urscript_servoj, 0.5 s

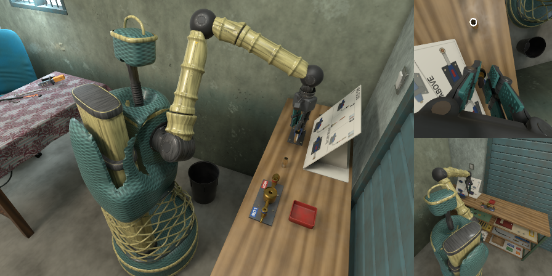R joints 151 -14 -61 112 35 -69 124, 508 -552 175, 0 1 -100, 25 97 1, 19. Torso joints 416. Base. Camera -457 -903 856, 56 53 -63, 69 -72 0
servoj([2.6288, -0.2458, -1.0727, 1.9528, 0.6144, -1.2059, 2.1604])
rq_move(211)
set_torso([0.416])
set_base([0.000, 0.000, 0.0000])

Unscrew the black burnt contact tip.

servoj([2.6356, -0.2509, -1.0608, 1.9541, 0.6116, -1.2034, 2.5783])
rq_move(254)
